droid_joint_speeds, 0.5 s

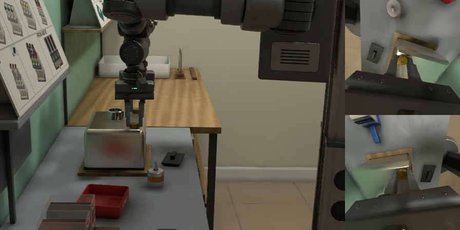R joints 103 6 -128 95 -52 11 -109, 521 -91 911, 0 0 -100, -96 -29 0, 25. L joints 94 9 -110 99 -70 1 106, 485 75 911, 0 0 -100, 96 28 0, 25. Torso joints 775. Base. Camera 102 1509 1333, 18 -95 -26, -98 -19 2

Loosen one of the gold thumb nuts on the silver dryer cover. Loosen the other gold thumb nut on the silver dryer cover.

[0.02, -0.01, -0.03, 0.00, 0.03, 0.02, -1.11, 0.86, -0.03, 0.01, 0.06, -0.01, -0.06, -0.02, 1.11, 0.86, -0.002, 0.000, 0.000, 0.000]
